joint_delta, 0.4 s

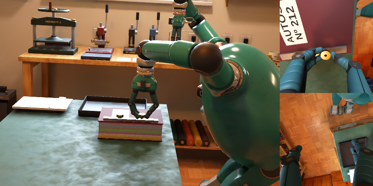R joints 136 89 -54 125 137 -112 -10, 308 -226 280, 0 0 -100, 0 100 0, 126, tips 0 -75 146, 12 74 147, -12 74 147. L joints 76 115 -36 136 112 -84 51, 344 333 98, 1 1 -100, -100 -3 -1, 15, tips 0 17 145, 12 -16 146, -12 -15 146. Torso joints 366. Base. Camera 69 1699 538, 20 -95 -25, -97 -22 5

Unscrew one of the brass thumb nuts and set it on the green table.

R500499500500500500500500 L469498531495503502993485t500489496i500507498m500508497
